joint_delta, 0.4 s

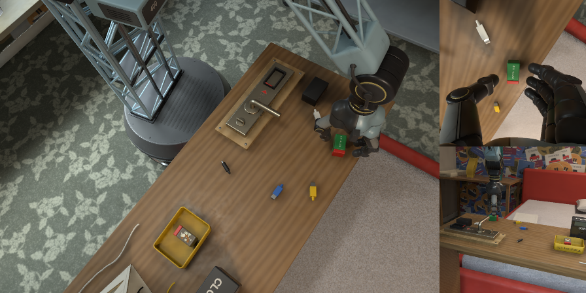R joints 22 51 12 84 -13 46 -16, 804 -198 846, 0 0 -100, 99 17 0, 56, tips 0 -41 176, 30 39 178, 0 39 178, -30 39 178. Torso joints 492. Camera 742 -608 1626, -27 31 -91, 90 42 -13

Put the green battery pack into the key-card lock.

R498519498496495487494488t500505500i500492500m500494500r500492500
